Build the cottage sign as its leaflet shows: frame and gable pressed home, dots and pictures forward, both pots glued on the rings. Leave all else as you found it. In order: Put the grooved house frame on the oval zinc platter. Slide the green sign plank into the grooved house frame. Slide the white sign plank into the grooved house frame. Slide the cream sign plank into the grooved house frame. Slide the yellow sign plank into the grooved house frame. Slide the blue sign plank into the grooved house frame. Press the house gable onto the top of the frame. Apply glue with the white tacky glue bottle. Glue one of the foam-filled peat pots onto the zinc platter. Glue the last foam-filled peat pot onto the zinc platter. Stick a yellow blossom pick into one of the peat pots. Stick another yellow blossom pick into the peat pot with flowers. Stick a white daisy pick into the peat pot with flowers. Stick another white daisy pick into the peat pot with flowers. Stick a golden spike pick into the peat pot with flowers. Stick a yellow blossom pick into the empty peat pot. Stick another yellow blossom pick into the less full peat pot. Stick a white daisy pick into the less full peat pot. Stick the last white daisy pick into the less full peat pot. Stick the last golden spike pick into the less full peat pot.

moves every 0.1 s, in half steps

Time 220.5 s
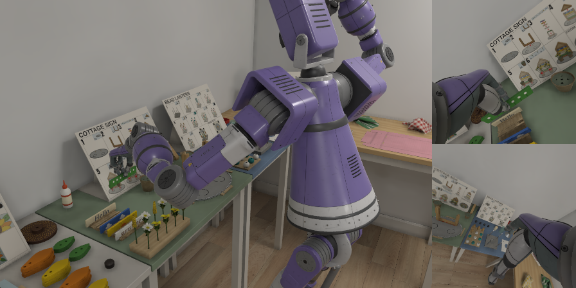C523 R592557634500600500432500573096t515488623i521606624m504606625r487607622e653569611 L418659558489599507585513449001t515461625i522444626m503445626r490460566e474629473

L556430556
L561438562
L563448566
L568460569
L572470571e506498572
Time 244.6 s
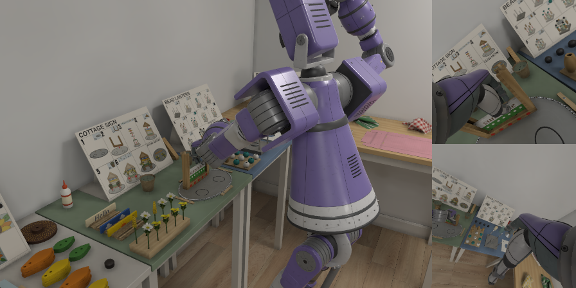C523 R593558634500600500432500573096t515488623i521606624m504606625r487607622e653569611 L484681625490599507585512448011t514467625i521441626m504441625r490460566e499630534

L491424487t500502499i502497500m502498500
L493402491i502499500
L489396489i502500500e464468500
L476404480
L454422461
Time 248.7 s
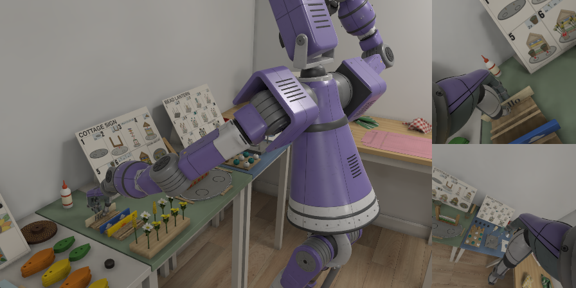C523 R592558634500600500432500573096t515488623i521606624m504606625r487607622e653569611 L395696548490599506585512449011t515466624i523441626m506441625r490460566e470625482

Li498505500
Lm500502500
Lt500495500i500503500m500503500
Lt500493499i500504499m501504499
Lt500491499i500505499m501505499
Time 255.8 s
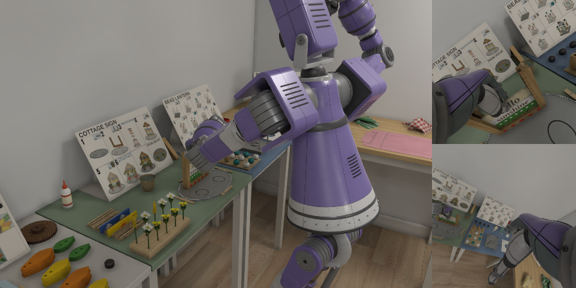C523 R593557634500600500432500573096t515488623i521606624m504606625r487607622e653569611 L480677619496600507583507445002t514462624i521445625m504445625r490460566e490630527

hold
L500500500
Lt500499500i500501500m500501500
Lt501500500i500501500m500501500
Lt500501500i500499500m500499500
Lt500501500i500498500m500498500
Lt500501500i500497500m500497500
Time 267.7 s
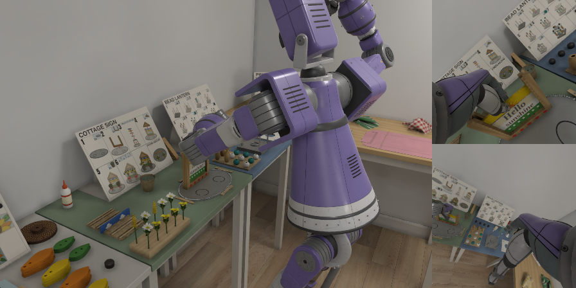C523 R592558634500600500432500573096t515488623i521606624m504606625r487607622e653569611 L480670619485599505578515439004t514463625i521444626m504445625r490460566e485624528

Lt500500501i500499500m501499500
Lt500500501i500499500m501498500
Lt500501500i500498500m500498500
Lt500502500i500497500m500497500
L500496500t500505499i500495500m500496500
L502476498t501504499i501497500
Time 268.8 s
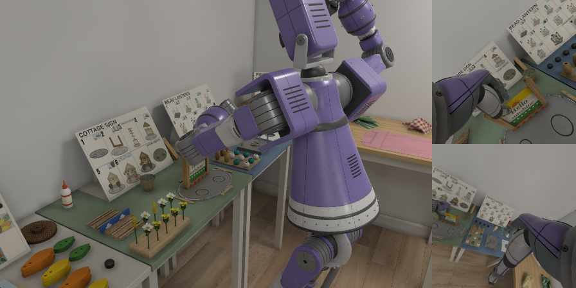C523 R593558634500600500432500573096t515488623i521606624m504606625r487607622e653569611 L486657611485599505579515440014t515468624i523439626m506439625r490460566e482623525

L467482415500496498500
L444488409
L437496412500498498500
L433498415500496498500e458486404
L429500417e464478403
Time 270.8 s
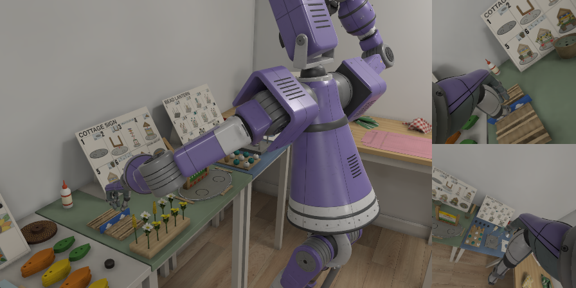C523 R592557634500600500432500573096t515488623i521606624m504606625r487607622e653569611 L414687540490599506585512448013t515467624i523439626m506439625r490460566e467613460

L477528488
hold
L500500500
hold
L500504502
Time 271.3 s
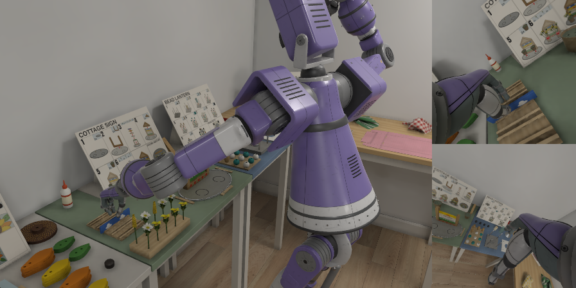C523 R593557634500600500432500573096t515488623i521606624m504606625r487607622e653569611 L411691538490599506585512449013t515467624i523439626m506439625r490460566e468614462

L500518502500502500500
L500532500
L500524500
hold
hold
hold
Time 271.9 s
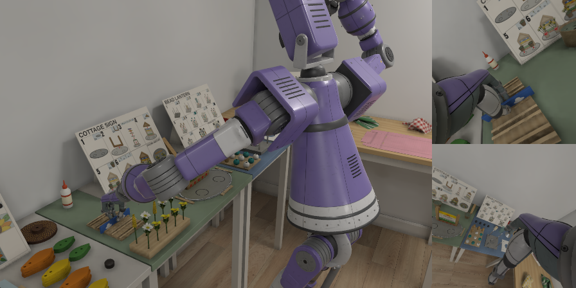C523 R592557634500600500432500573096t515488623i521606624m504606625r487607622e653569611 L411696538490599506585512448013t515467624i523439626m506439625r490460566e468617463

Lt500494500i498507499m498507500
hold
Li498505500
Lt500496499
Lt500494499i499503500m500502500
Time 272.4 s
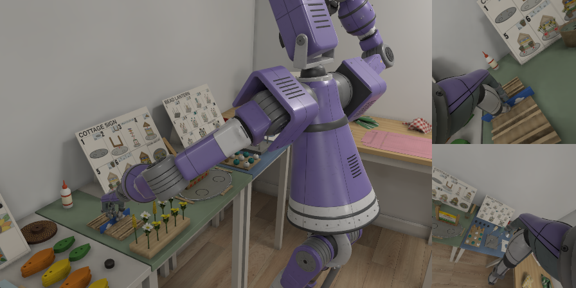C523 R593558634500600500432500573096t515488623i521606624m504606625r487607622e653569611 L411696538490599506585512448004t515463625i521445626m504445625r490460566e468617463

Lt501492498i500504500m499503500
Lt501491497i500505499m499504499
Lt501490497i500505498m500505498
Lt501489496i501499500m501506497
Lt501488495i501496500m502507495
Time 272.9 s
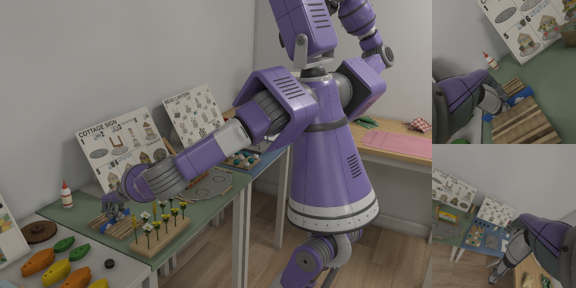C523 R592558634500600500432500573096t515488623i521606624m504606625r487607622e653569611 L411696538490599506585512448002t515461625i521444626m503445626r490460566e468617463

hold
Lt499500500i499504498m501502498
Lt498501501m500504498
Lt498501501m499506498
Li499505499m499507499
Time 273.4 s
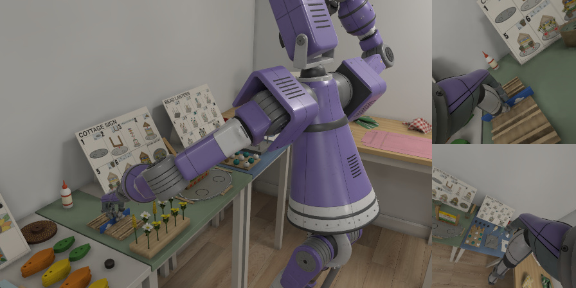C523 R593558634500600500432500573096t515488623i521606624m504606625r487607622e653569611 L411696538490599506585512448004t514464625i521445625m504446625r490460566e468617463

Lt499495499i500505499
Lt500491498
Lt501486496m501502499
hold
hold
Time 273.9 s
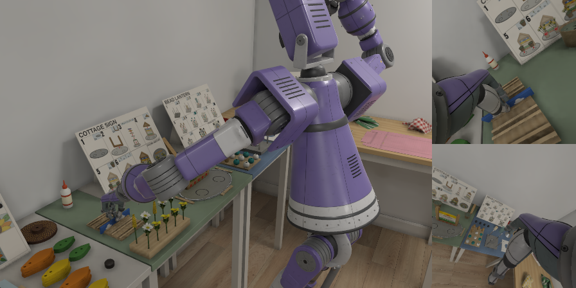C523 R592558634500600500432500573096t515488623i521606624m504606625r487607622e653569611 L411696538490599506585512448002t514463625i521446626m504446626r490460566e468617463

hold
Lt500496499i500500499m500499499
Lt500495497i499500499m500499498
Lt501493496
Lt501492495i499502499m500502497
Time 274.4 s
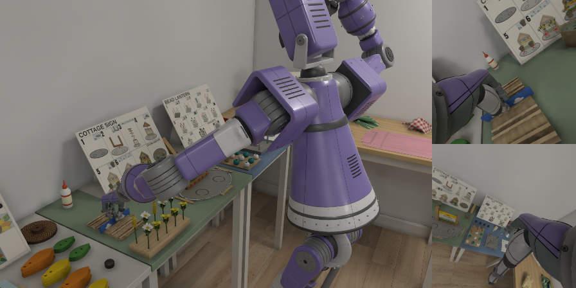C523 R592558634500600500432500573096t515488623i521606624m504606625r487607622e653569611 L411696538490599506585512448003t514462624i521444625m504444625r490460566e468617463

L500496500t501491496i500504499m500504498
L500482500t502491498i500506499m501506499
L502464502
L509446509
L518434520
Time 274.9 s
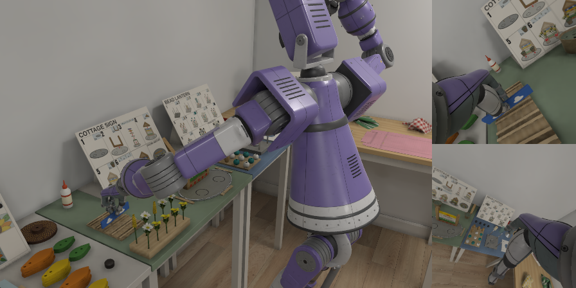C523 R592557634500600500432500573096t515488623i521606624m504606625r487607622e653569611 L411688539489599506585512448002t515461624i521444626m505445625r490460566e468613461

L528424533500502500500e489468493
L535414543e488468499
L539414546
L541414546500502498500
L543416550
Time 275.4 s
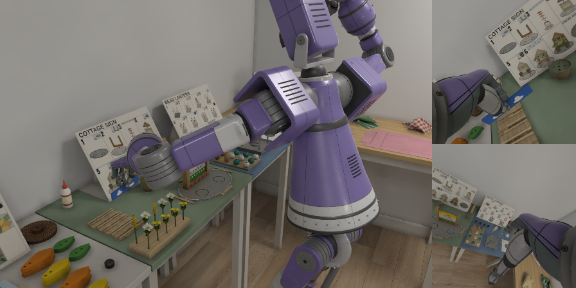C523 R592558634500600500432500573096t515488623i521606624m504606625r487607622e653569611 L421666550490599506584512447002t515461624i521444626m505445625r490460566e465607461

L544422554500502500500
L548432559500502500500
L555436565
L559448568500502498500e488502562
L562460572
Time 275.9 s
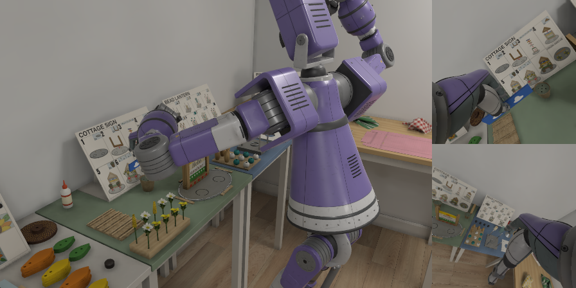C523 R592558634500600500432500573096t515488623i521606624m504606625r487607622e653569611 L435647566490599507583512446002t515461624i521444626m505445625r490460566e462607474

L564470578500502500500
L567478579
L569488579500502500500
L571496579e515510589
L571498581500502500500e520508590
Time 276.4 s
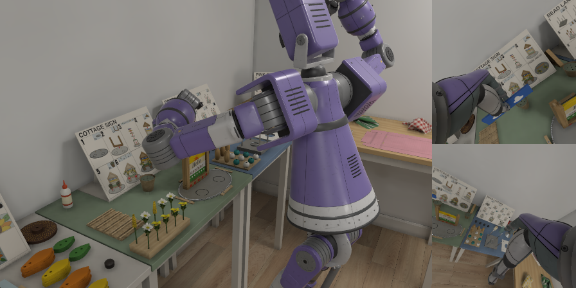C523 R592557634500600500432500573096t515488623i521606624m504606625r487607622e653569611 L453642588490599507582512445002t515461624i521444626m505445625r490460566e463611497

L567500579e525508588
L571506581500502500500e533508589
L569506581e539506584
L569516579502502500500e545508580
L564528572e548510571
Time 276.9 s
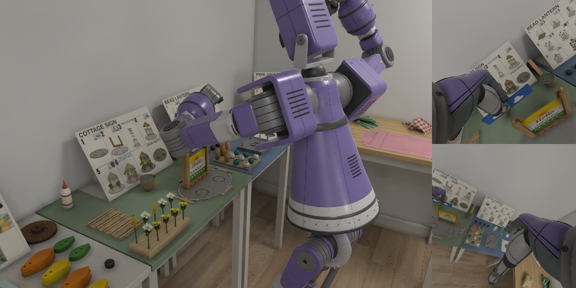C523 R592558634500600500432500573096t515488623i521606624m504606625r487607622e653569611 L472644610491599507582512443002t515461624i521444626m505445625r490460566e473613521

L548538553502502500500
L532544535
L514532515500502500500
hold
L500500500
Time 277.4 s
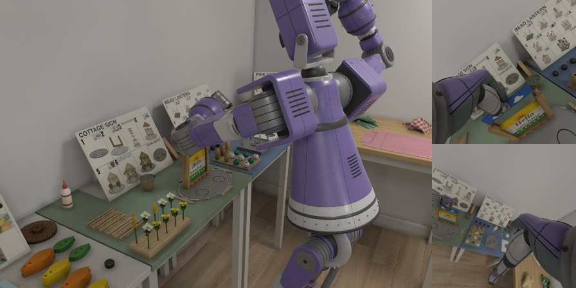C523 R592557634500600500432500573096t515488623i521606624m504606625r487607622e653569611 L480652619491599507581512442002t515461624i521444626m505445625r490460566e480616529

hold
hold
L502502502493502509500
L502504504488504515500
L502506504491504513500
L502510502
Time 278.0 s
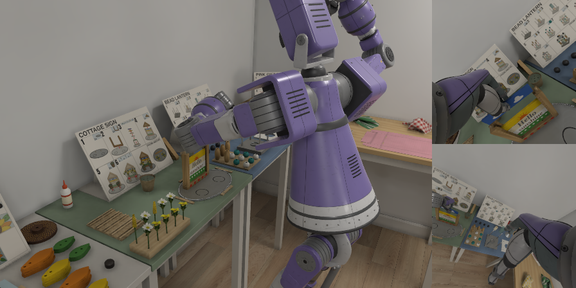C523 R593558634500600500432500573096t515488623i521606624m504606625r487607622e653569611 L480653619483599502578515440002t515461624i521444626m505445625r490460566e481615531

L500512500
L500510500
L500510502
L502510502
L502512502
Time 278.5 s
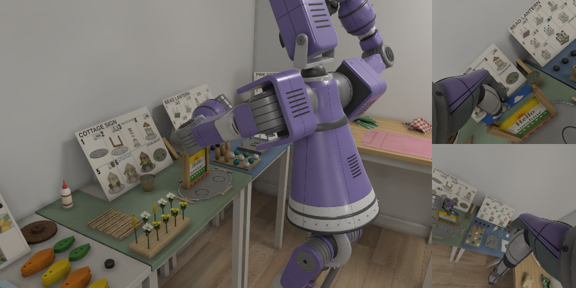C523 R592558634500600500432500573096t515488623i521606624m504606625r487607622e653569611 L480656619483598502578515440002t515461624i521444626m505445625r490460566e482616532

L500512500
L498514498506500495500
L495514494511500493500
L497508494510500495500
L500502498504500498500
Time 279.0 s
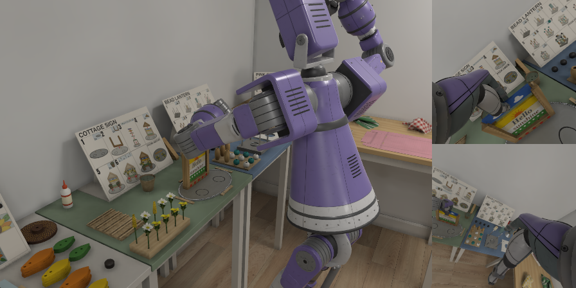C523 R592558634500600500432500573096t515488623i521606624m504606625r487607622e653569611 L480659619486599507579515440002t515461624i521444626m505445625r490460566e481619528

hold
hold
L500510500
L498520500
L498522500
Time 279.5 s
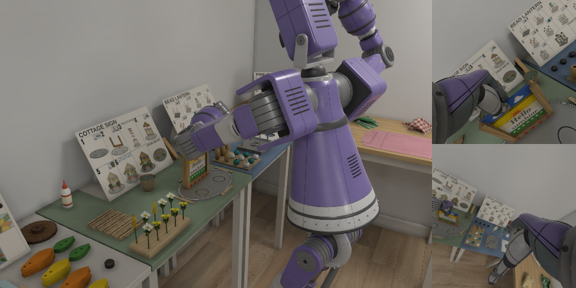C523 R592558634500600500432500573096t515488623i521606624m504606625r487607622e653569611 L480662619487599507579515440002t515461624i521444626m505445625r490460566e482620528

L500514500e500498502
hold
hold
L500502500
hold
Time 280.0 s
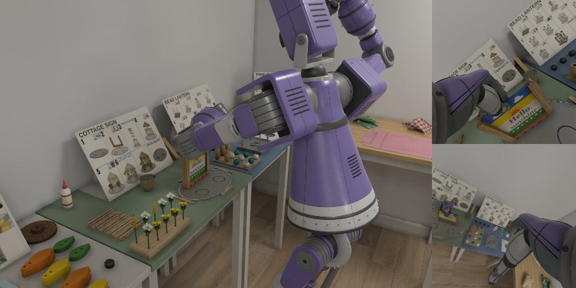C523 R592558634500600500432500573096t515488623i521606624m504606625r487607622e653569611 L480663619486599507579515440002t515461624i521444626m505445625r490460566e482619528

Lt499499500i500501499m499500500
Lt499500500i500501500m499500500
Lt500500499i500499500m500499500
Lt501500500i500499500m501499500
Lt500501500i499498500m501498500
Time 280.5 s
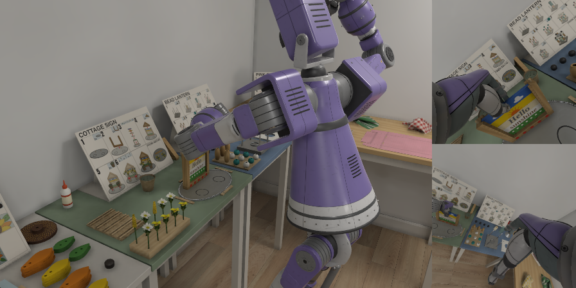C523 R592558634500600500432500573096t515488623i521606624m504606625r487607622e653569611 L480663619486599507579515440005t515463624i521442626m505444626r490460566e482619528

Lt500502500i499498500m500497500
L500498500t500504500i499497500m500496500
L500488500t500503500i501497500
L500478500i503498499m501498500
L500472500
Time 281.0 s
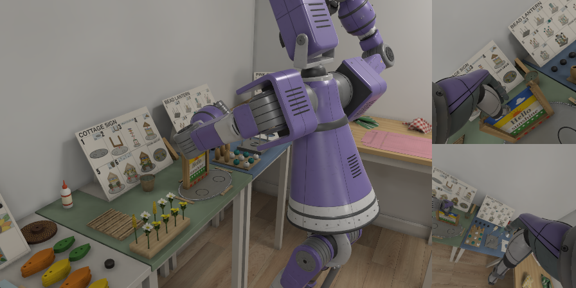C523 R592558634500600500432500573096t515488623i521606624m504606625r487607622e653569611 L480660619486599508579515440012t515466624i522439626m505439626r490460566e481619528

L500474500m501500500
L500484500t500501500i501500500
hold
hold
L474482487t500503500i500497500m500497500
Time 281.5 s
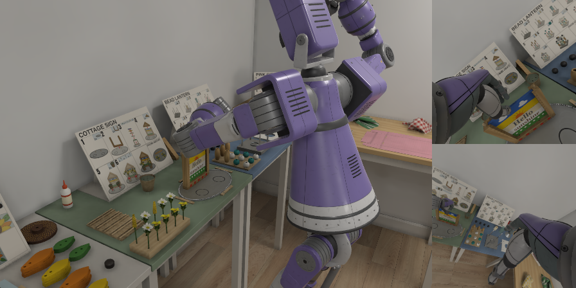C523 R593558634500600500432500573096t515488623i521606624m504606625r487607622e653569611 L479657619487599507579515440013t515467624i523439625m506439626r490460566e481617528

L445468474t500509500i500492500m500491500
L417472460t500509500i500491500m500490500
L404488452e454482441
L400498448e455484436
L400504450e463488439
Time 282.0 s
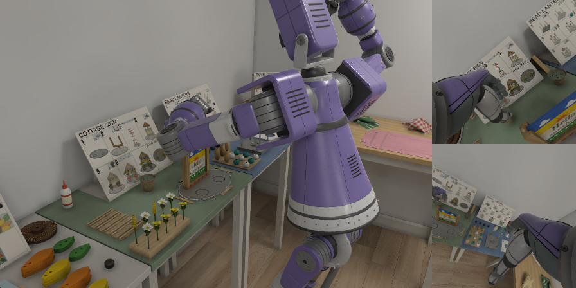C523 R592558634500600500432500573096t515488623i521606624m504606625r487607622e653569611 L456652607486599507579515440032t515477624i523429625m506429626r490460566e470613515

L411516457
L430520467
L464516482
L489506493
hold
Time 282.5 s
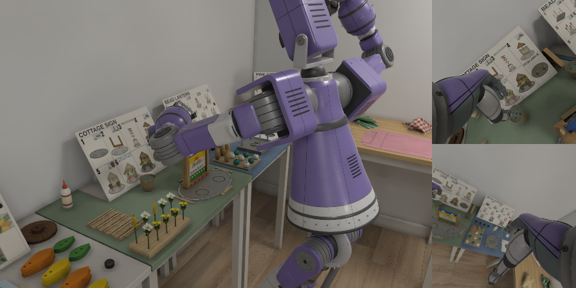C523 R593557634500600500432500573096t515488623i521606624m504606625r487607622e653569611 L443655601486599507579515440033t515477624i523429625m506429626r490460566e466613506

hold
B500500499
B503502493
B509505481
B516509467
B521513455
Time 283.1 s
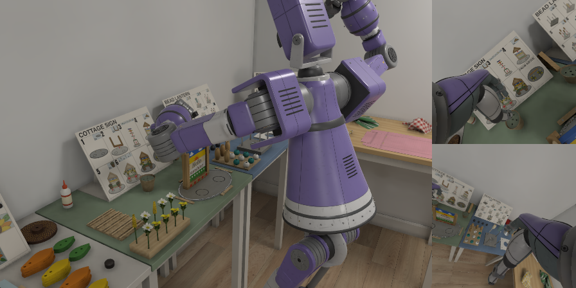C523 R596557634500600500436500577096t515488623i521606624m504606625r487607622e654569608 L445655609487599508575516436033t515477624i523429625m506429626r490460566e462613513

B526516445
B531517436
B534518430
B535519427
B535519426
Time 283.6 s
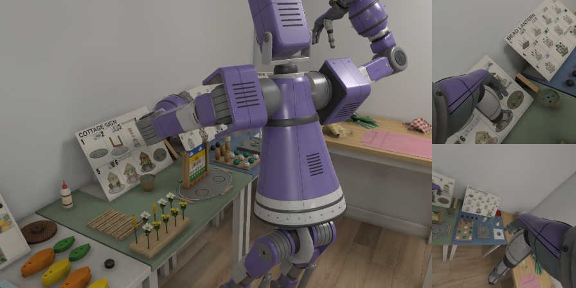C523 R606558632500600500456500590096t515488623i521606624m504606625r487607622e657569593 L453656644489599511558515420033t515477624i523429625m506429626r490460566e447613547

B535519427
B532517432
B528515440
B524513449
L502498500500500500500 B519511460
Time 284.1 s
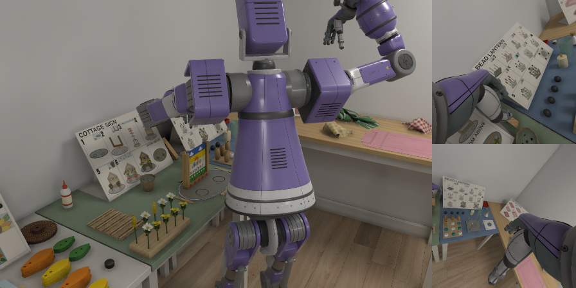C523 R616558628500600500479500598096t515488623i521606624m504606625r487607622e656569577 L471656677492599513537515408033t515477624i523429625m506429626r490460566e442613584

B513508473
B506504486
hold
L504498496
hold
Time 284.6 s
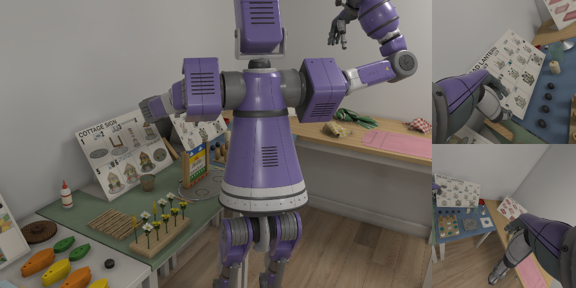C523 R618558627500600500485500599096t515488623i521606624m504606625r487607622e655569574 L476655683493599514532515406033t515477624i523429625m506429626r490460566e442613592

hold
hold
hold
hold
L483504488497516508500
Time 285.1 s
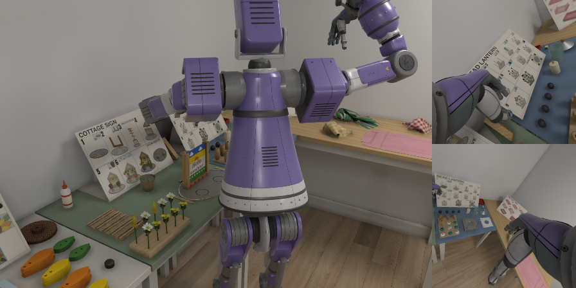C523 R618558627500600500485500599096t515488623i521606624m504606625r487607622e655569574 L476656683493599514532515406033t515477624i523429625m506429626r490460566e442613592

L459508478492532515500
L430514489488542519500
L408518508484546522500
L398522521482548520500
L398524529482546518500
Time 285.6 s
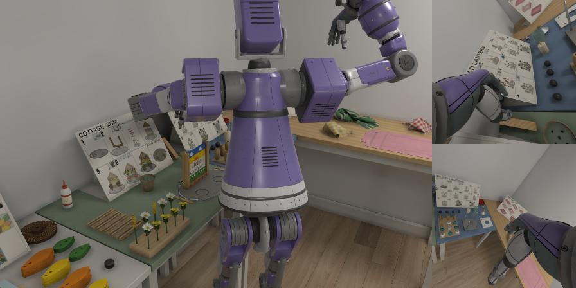C523 R618557627500600500485500599096t515488623i521606624m504606625r487607622e655569574 L456660682479598506492505400033t515477624i523429625m506429626r490460566e433607586

L404534528482546518500
L414546525480546520500
L440556518482542518500
L467556511485534514500
L484536504491520509500
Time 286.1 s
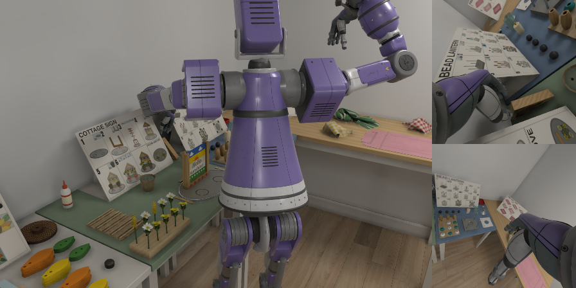C523 R618558627500600500485500599096t515488623i521606624m504606625r487607622e655569574 L436672688466594501456485412033t515477624i523429625m506429626r490460566e442606595

L496512500
hold
hold
L500516498
L502532496
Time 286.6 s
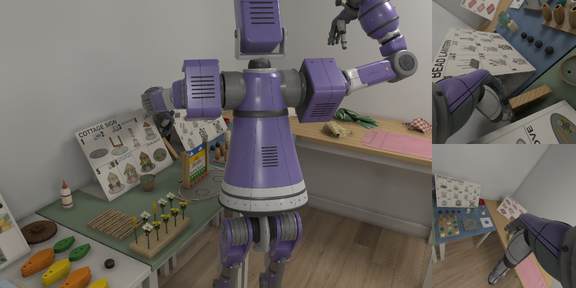C523 R618557627500600500485500599096t515488623i521606624m504606625r487607622e655569574 L436675687464593500454483413033t515477624i523429625m506429626r490460566e444607596

L502538496
L500534498
L500522500
hold
hold
